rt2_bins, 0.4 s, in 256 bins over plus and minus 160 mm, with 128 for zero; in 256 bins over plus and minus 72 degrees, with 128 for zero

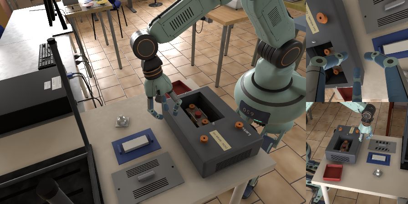R 469 -136 162, -8 23 -97, 36 -90 -24, 39, tips 0 -31 147, 23 13 147, -22 13 147. Base. Camera 825 254 664, -46 -60 -65, -74 67 -9

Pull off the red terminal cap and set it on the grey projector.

0 87 138 128 130 128 159 218 128 135 125 119 123 124 137 123 124 128 128 128
